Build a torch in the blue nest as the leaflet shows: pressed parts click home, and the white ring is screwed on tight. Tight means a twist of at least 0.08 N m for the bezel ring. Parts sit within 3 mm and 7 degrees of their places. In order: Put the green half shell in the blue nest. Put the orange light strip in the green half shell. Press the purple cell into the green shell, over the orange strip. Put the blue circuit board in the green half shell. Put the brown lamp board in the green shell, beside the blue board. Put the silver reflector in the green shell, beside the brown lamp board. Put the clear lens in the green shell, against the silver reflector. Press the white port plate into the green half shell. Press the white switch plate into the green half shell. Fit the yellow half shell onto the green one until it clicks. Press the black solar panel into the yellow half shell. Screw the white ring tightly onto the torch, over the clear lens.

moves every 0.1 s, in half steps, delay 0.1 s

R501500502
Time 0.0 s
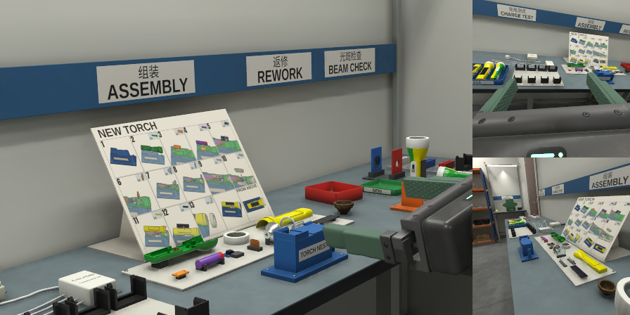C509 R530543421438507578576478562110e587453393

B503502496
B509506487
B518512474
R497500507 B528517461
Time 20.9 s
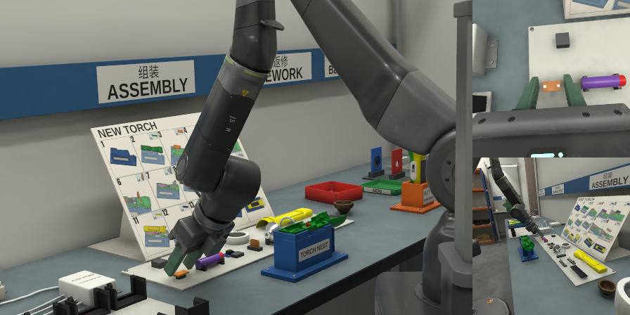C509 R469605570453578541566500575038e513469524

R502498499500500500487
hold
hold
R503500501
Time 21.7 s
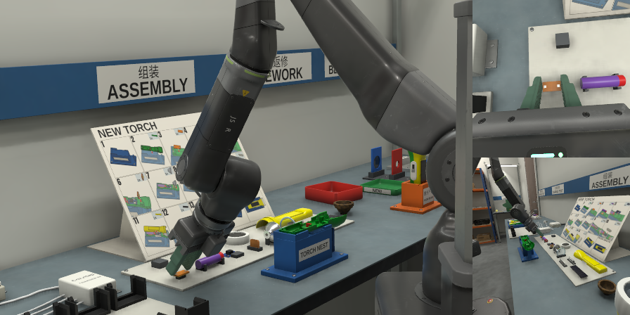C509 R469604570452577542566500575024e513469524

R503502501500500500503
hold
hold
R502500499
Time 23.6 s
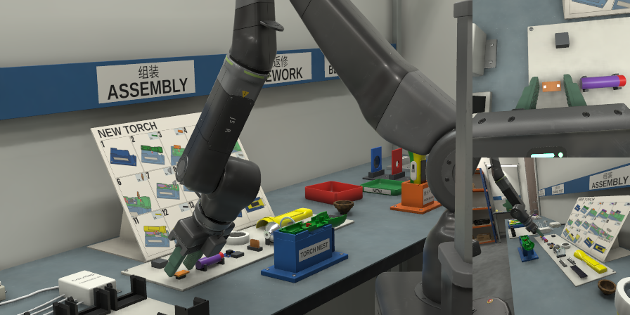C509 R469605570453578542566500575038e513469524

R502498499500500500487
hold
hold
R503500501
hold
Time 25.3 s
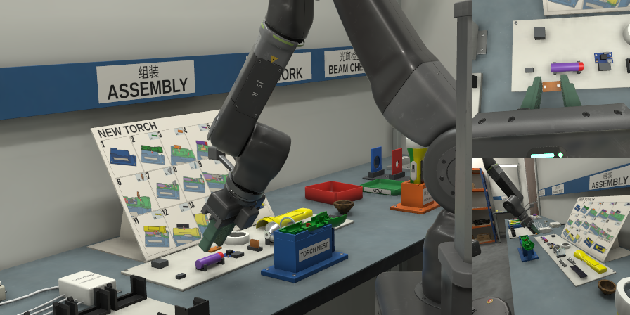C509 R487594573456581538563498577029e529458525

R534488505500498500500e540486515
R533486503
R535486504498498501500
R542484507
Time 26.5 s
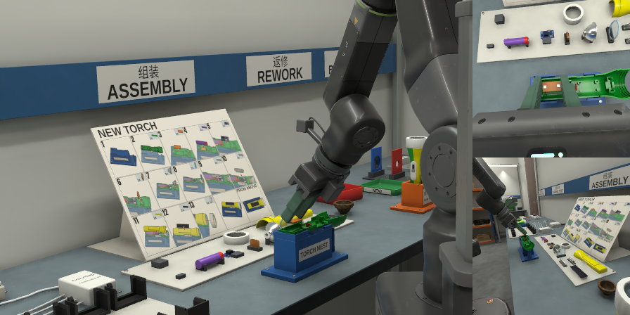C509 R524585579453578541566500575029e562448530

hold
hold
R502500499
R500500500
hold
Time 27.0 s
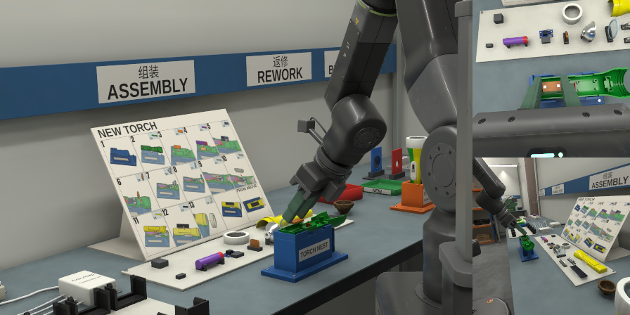C509 R524585579453578541566500575029e563448530

hold
R502502499
R502512499
R502520499
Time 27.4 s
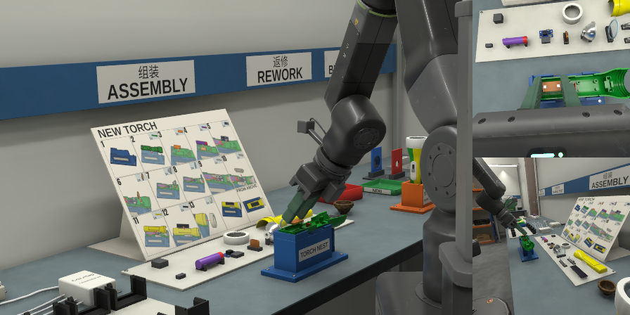C509 R524585579453578541566500575029e563448531

R502520499
R502516499
R502508499
hold
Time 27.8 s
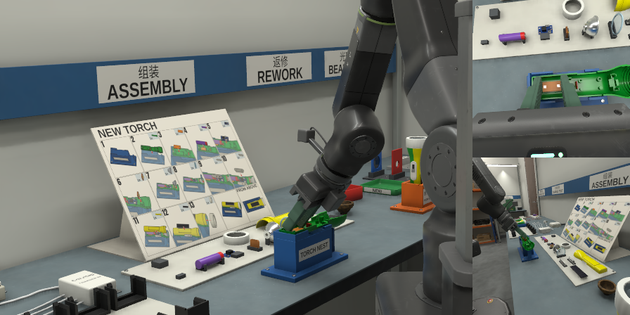C509 R524589579453578541566500575029e562451537

R502500499
hold
hold
R502500499500502500510
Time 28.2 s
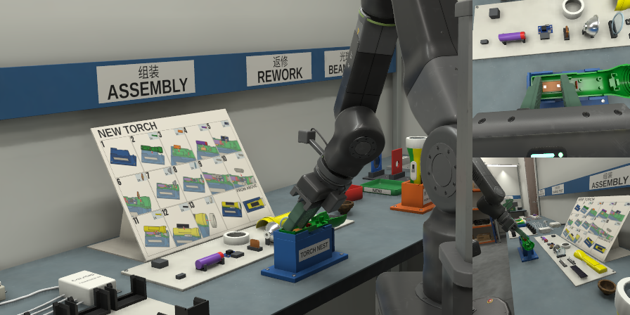C509 R524590579453578541566500575029e562451538

R502500499500502500504
hold
hold
hold
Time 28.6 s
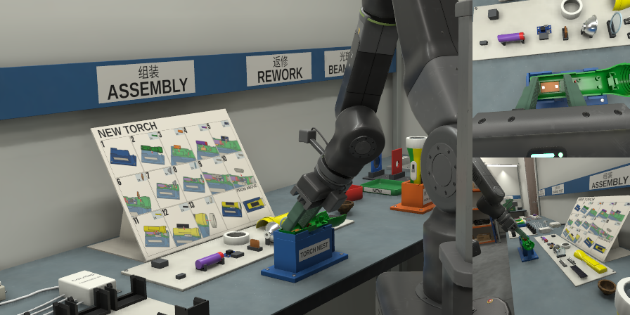C509 R524589579453578542567501574033e563451537

R499500498501498497500
hold
R499500498500500500500
hold
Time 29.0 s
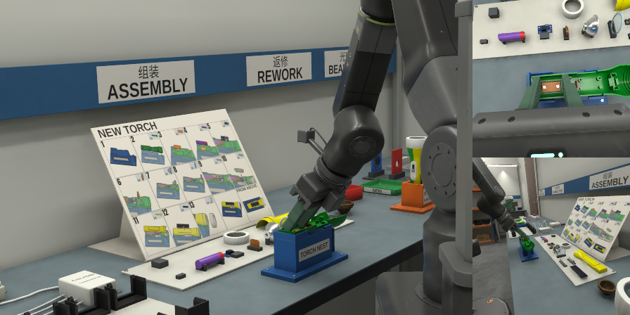C509 R524589579454578541566500575033e562451537

hold
R502486499
R498474501500502500495
R485476502501512497500
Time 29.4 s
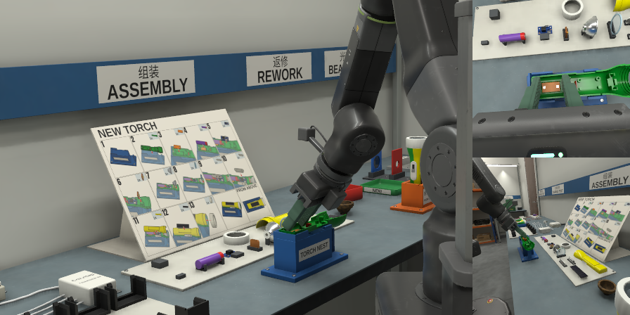C509 R524588579453578541567500575033e562450536

R472484504501522494500
R473492503500522496500
R482498502501516497500
R487500501501512497500
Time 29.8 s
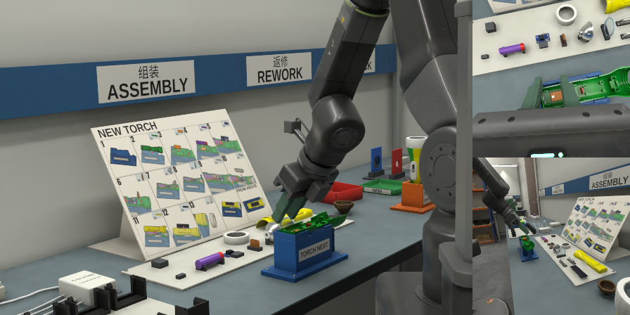C509 R519585580462579547576498565028e559448529

R487500501499512498500
R488504496496512498500
R487502499499512498500e471502488
R478502507501520497500
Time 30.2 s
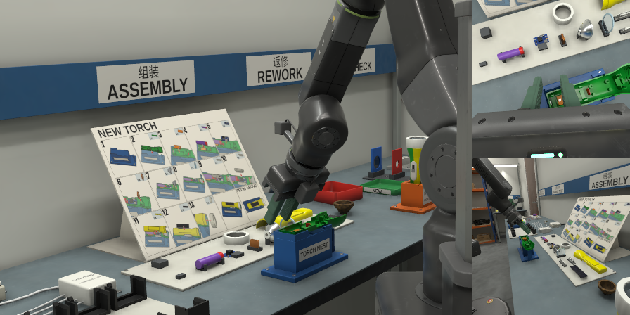C509 R516586580468581549582497557028e556449529

R467506511502530496500
R467516507500536496500
R464516504500538496500
R467516504502538496500
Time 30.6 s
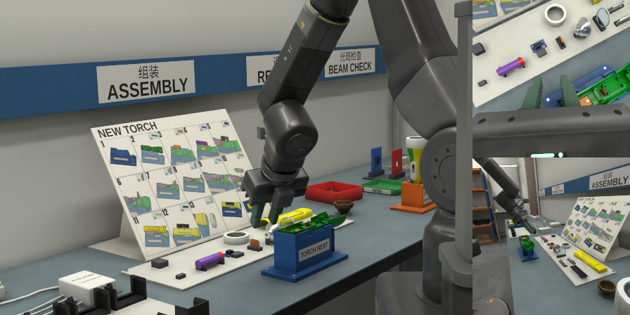C509 R509588582482581555593495537028e547451528

R469514503505536497500
R470514505503536498500
R472512504504538500500
R472512504506538498500
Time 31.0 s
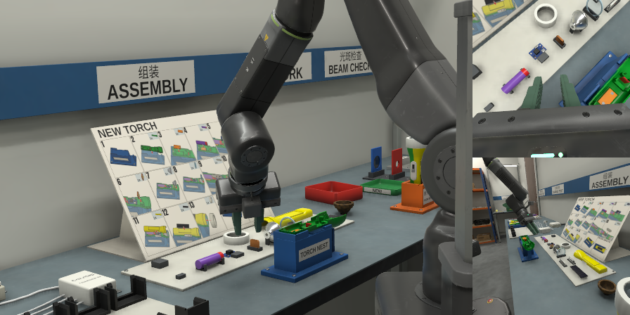C509 R502591583500580560599492510028e535456529

R471512502506536498500
R473512503507536500500
R475512502508536502500
R473512503510536501500
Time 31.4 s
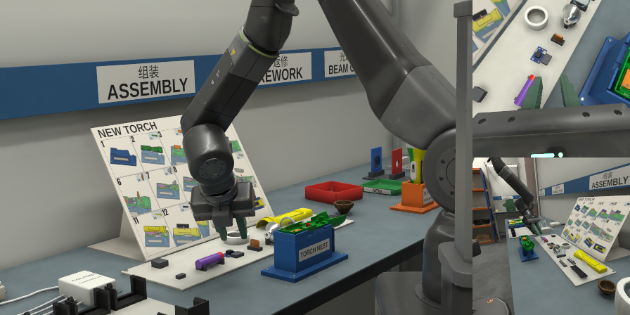C509 R495594584518577561598492481028e524463530

R473512503510536501500
R475512502508536502500
R477510501510536501500
R477508501511534502500
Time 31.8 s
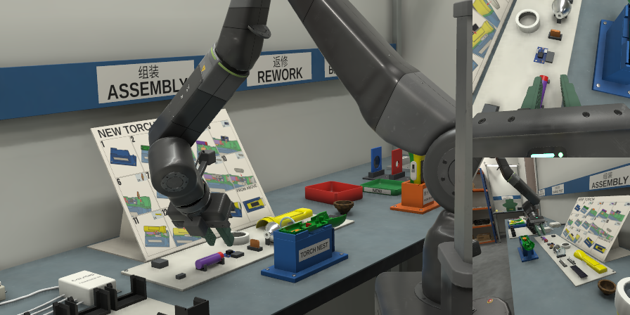C509 R489597584534573559589495455028e515471531

R478508499509530504500
R484508501508526502500
R488506500506520501500
R493502500503512501500
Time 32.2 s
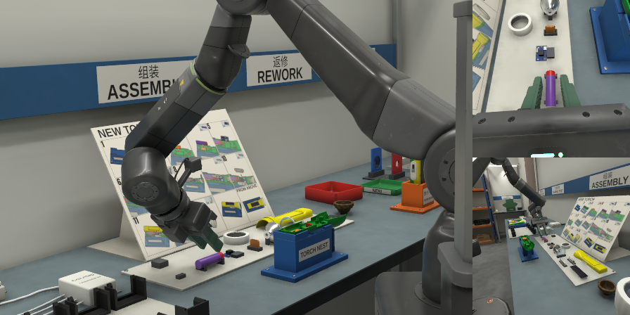C509 R485599584546570555577499436028e508479533

hold
hold
hold
hold
R506510501
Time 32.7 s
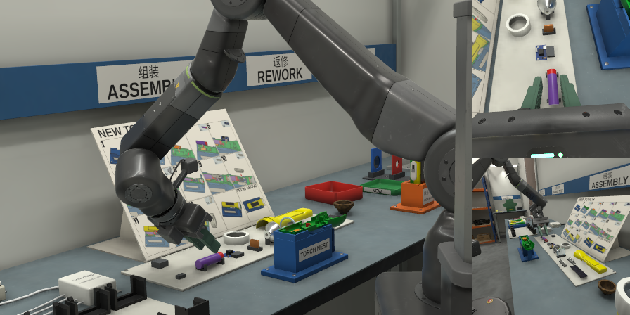C509 R484599584548570554575500434028e507481534

R508520505
R506522506
R503516501
R502508499
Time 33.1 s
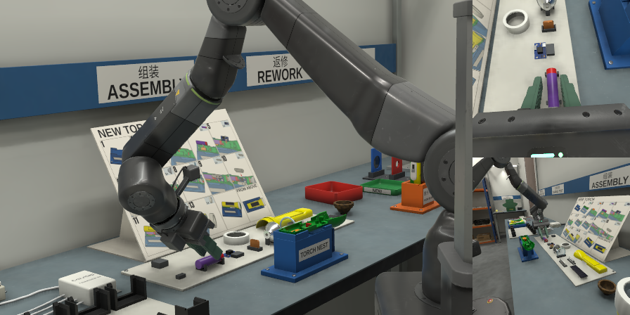C509 R485603585548569554575500434028e506483535

R502504499
hold
hold
R502498499500500500481
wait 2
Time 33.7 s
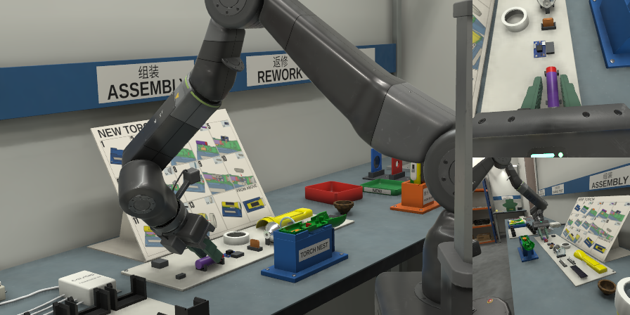C509 R485604585548569554575500434028e505484536

hold
hold
hold
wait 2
R500484500
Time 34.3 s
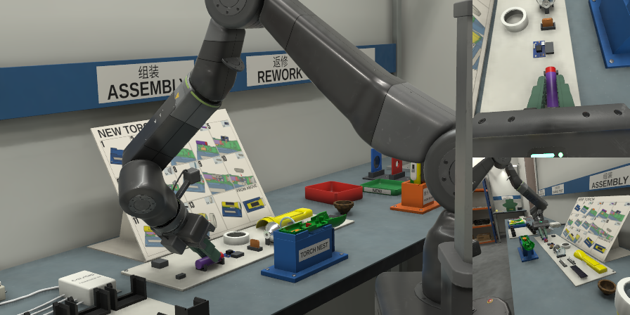C509 R485604585548569554575500434016e505484536

R504468500
R526462496
R552462493
R576456490
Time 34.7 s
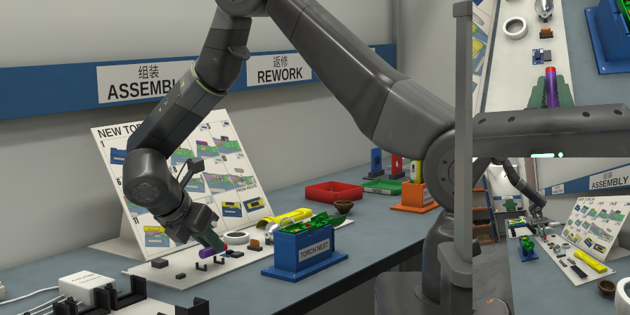C509 R489598585548570554575500434016e508480534

R591450487
R599448487
R599448487
R599456487
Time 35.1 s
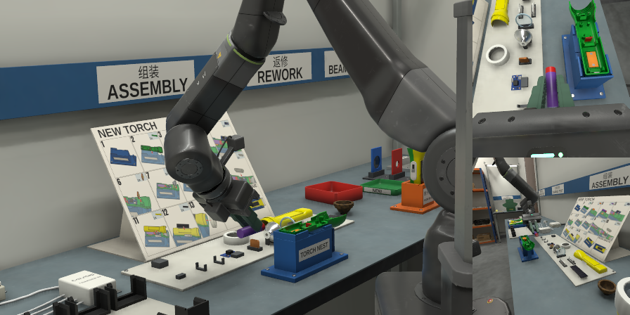C509 R508588583547570554575500434016e521467532

R594468488
R575482491
R551492494
R524498497
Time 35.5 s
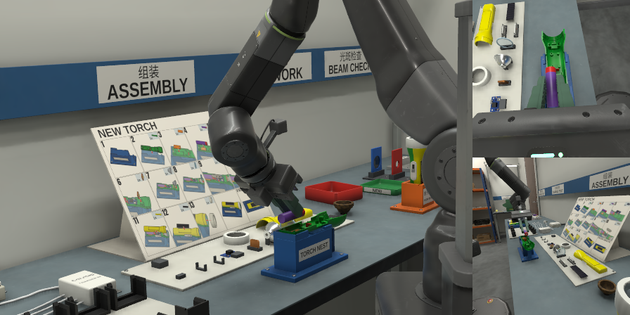C509 R526582580547570554575500434016e534457528

R508500497
hold
hold
R502510499
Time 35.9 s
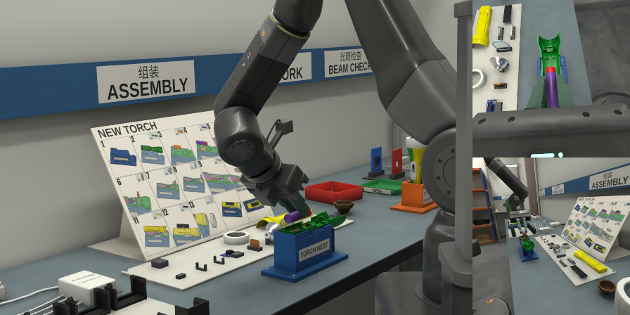C509 R528582580548569554575500434016e535456528

R502520499
R502520499
R502516499
R502514499
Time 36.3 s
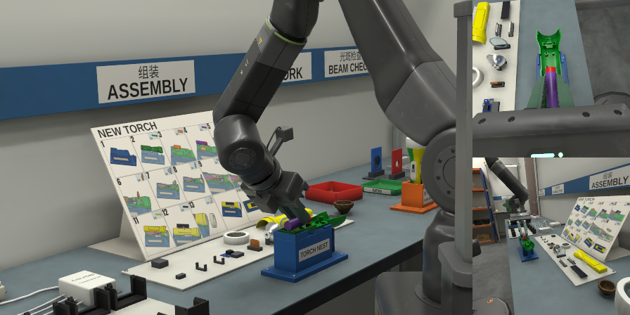C509 R528586580548569554575500434016e533458530

R502512499499500503500
R501512497
R502516499497500502500
R502518499
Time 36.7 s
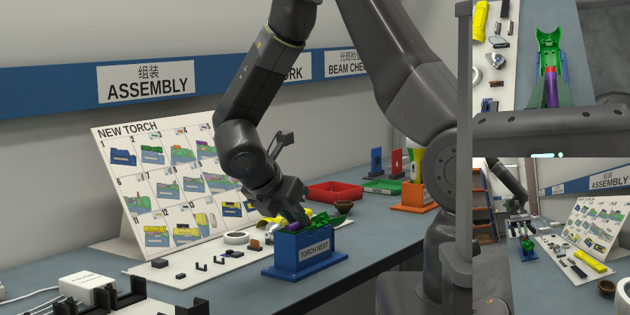C509 R528587580547569555575501434016e531459531

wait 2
R502512499497500502500
R502506499
R502502499498500501500
R502498499
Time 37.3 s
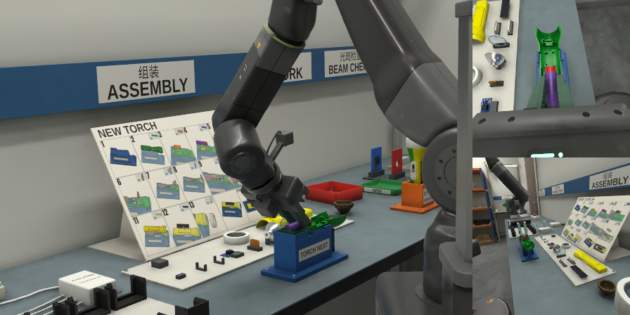C509 R528587580547569554575500434016e531460531

R502496499
R502494499
R502494499
hold
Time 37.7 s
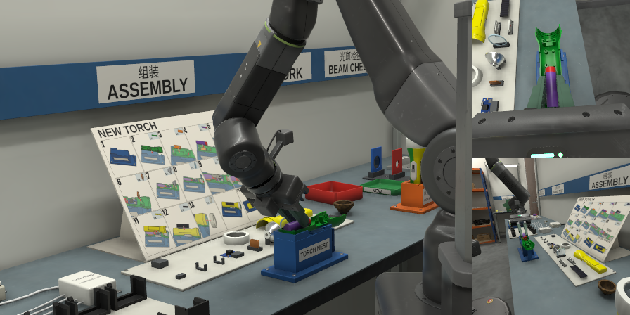C509 R527587580547570554575500434016e532459531

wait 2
R502500499
R502502499
R502502499
R502502499500500500510
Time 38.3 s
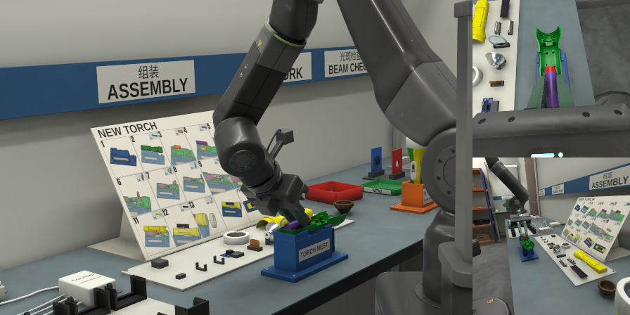C509 R527587580547570554575500434016e532459531

R502502499500500500508
hold
hold
hold
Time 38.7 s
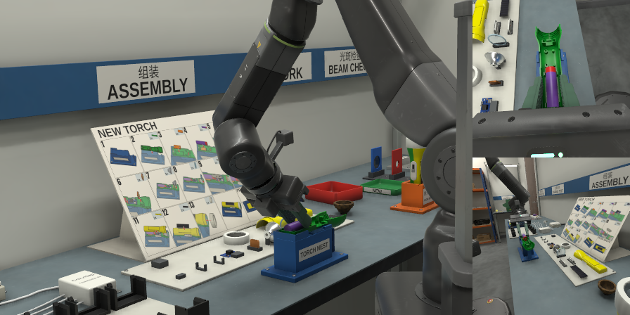C509 R527587580547570554575500434024e532459531

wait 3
R502480499
R500466500501498502496
R490468506499486503500
R479482516498472504500
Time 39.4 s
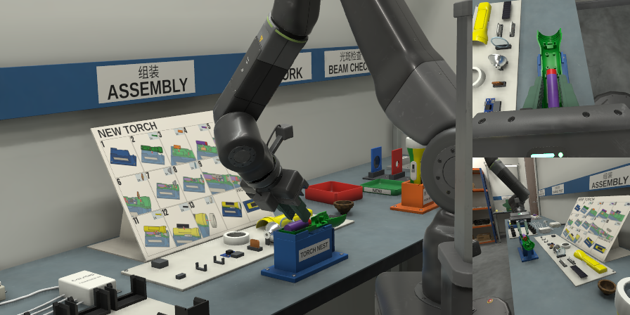C509 R527584580547570554575501434024e534457529

R472494523497466507500
R470502524496462505500
R471510521495460503500
R471514518494460502500
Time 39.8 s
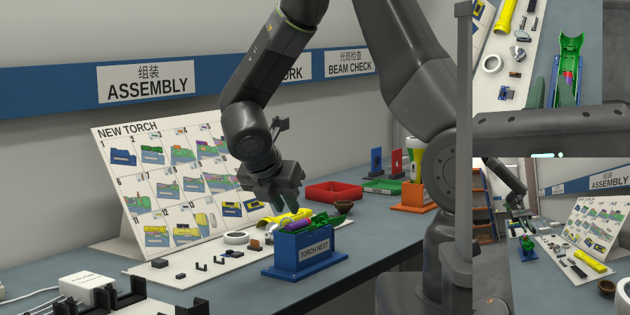C509 R521582585530573562589502454020e538454527

R471518518494462499500
R472518520494462499500
R471518521496460500500
R471518518496460500500
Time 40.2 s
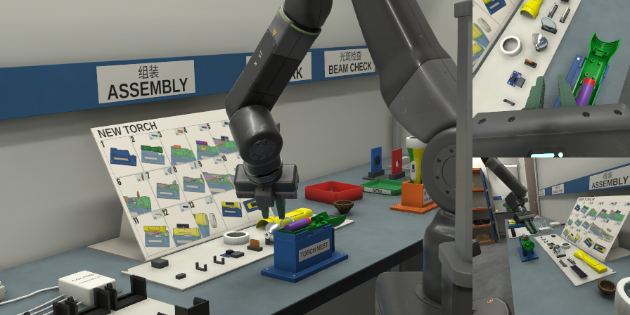C509 R515586589512575564598500482020e538455529

R471518518496462500500
R471518518497462499500
R473518517497462499500
R474518514497460499500
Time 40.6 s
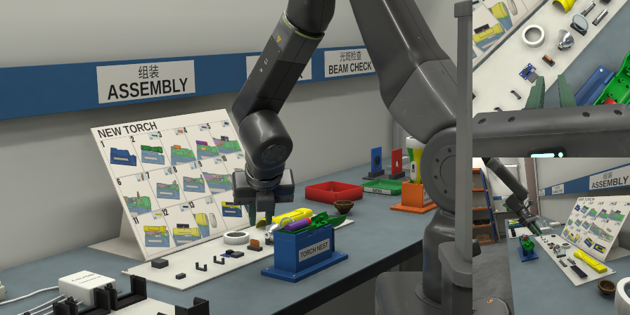C509 R508590594494577563599499511020e539457533

R472518515498460501500
R470520516498462501500
R470520516498462501500
R472520515498460501500
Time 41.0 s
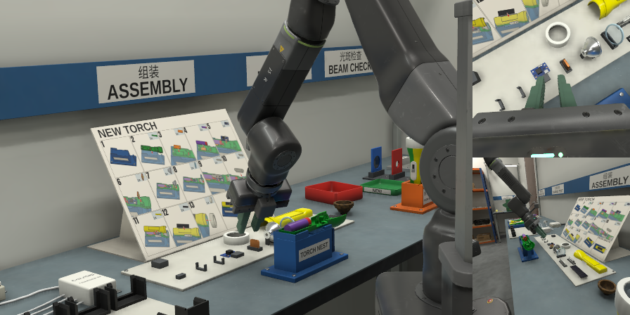C509 R501595597476579557592499540020e538460539

R472518515501460502500
R474518514501462502500
R475516513502466503500
R480514510502470503500
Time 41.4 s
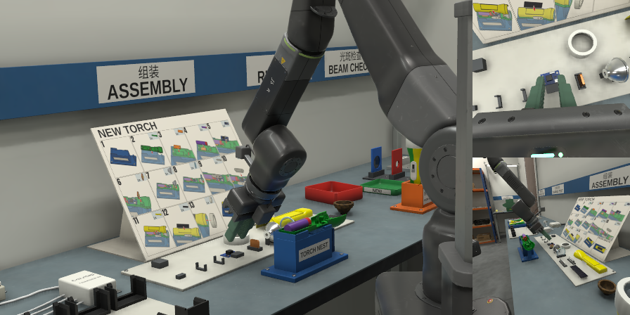C509 R495599601460578547576500565020e538465546

R488506507501482502500
hold
hold
hold
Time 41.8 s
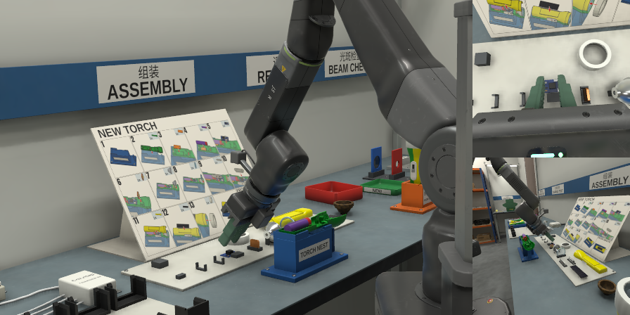C509 R492602603453578541566500575020e538468550

hold
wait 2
R502496499
hold
hold
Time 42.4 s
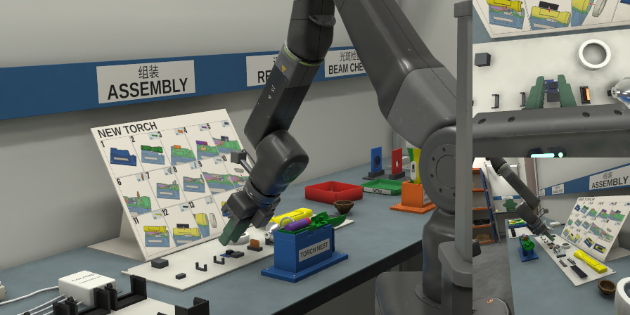C509 R492602603453578541566500575020e538467550

hold
R500508500
R498518501
R501522502
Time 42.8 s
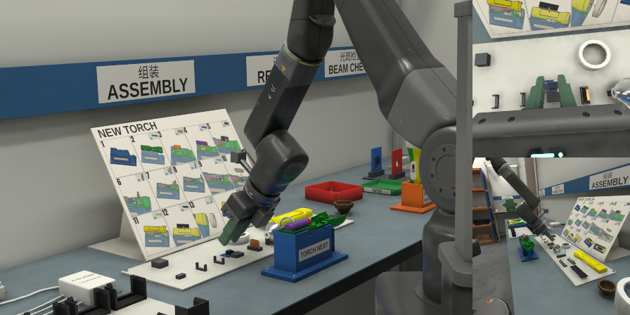C509 R492602603453578541566500575020e538468550

R502518499
R502510499
hold
R502500496
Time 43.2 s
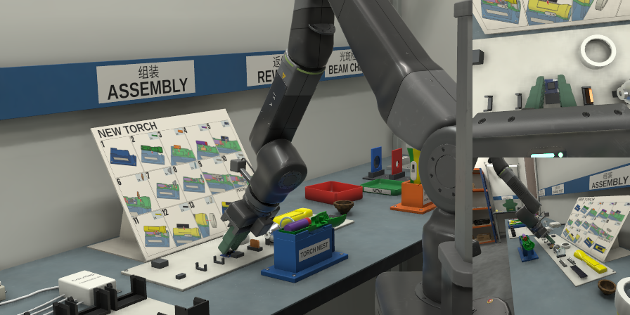C509 R492606603453578542566500575020e538471554

R502500496500500500488
hold
hold
hold
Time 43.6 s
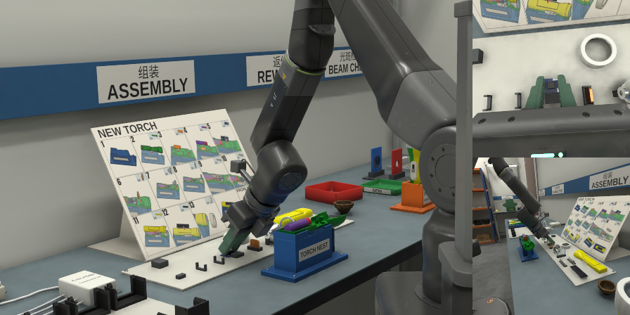C509 R492606603453578541566500575020e538471554

hold
hold
hold
R501498497501500502496
R501498497501500502504
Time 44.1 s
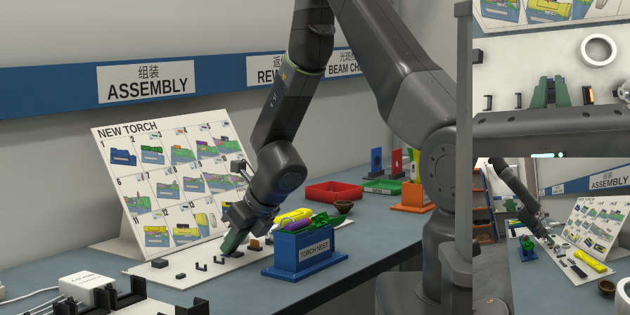C509 R492607603453578541566500575011e538471554

R502498499
hold
hold
hold
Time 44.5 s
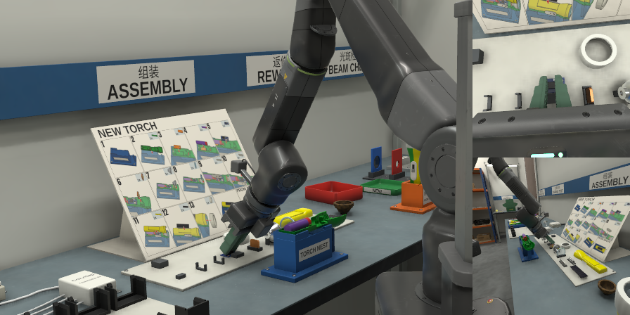C509 R492606603452577542566500575011e539471554

hold
R502482499
R505466497
R521464492
R539468487
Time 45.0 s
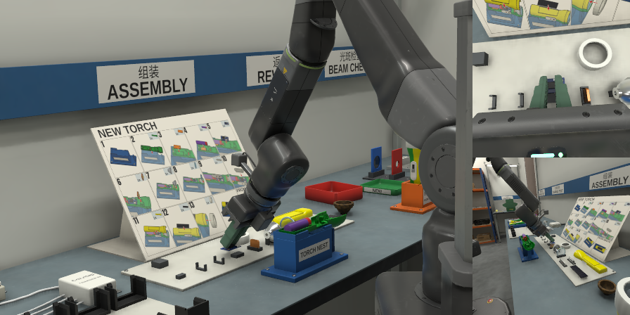C509 R493602603452577542566500575011e539469551

R561462480
R574454475
R580450473
R580450473
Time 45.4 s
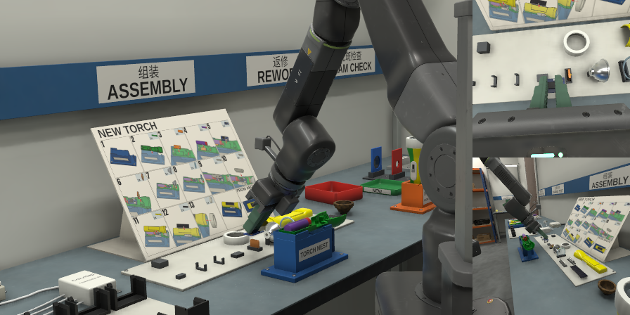C509 R506593599452577542566500575011e548461546

R580450473
R582452472
R580464473
R572476476
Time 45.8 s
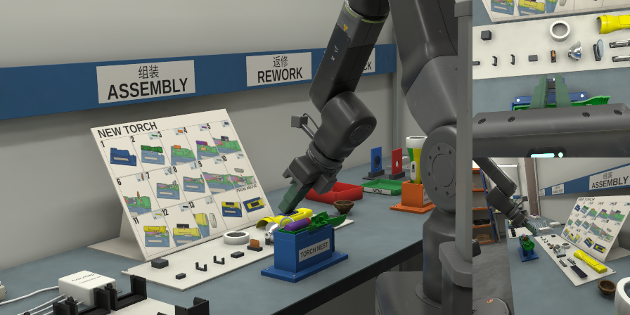C509 R524583593452577542566500575011e560451536

R552494481
R533508489
R516514495
R506510498
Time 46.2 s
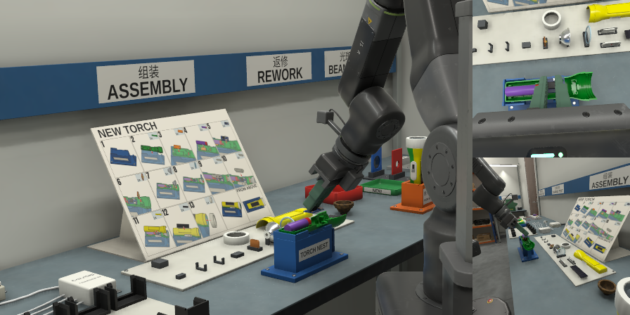C509 R534582590452577542566500575011e568448533

hold
R499500498
hold
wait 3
R502510499
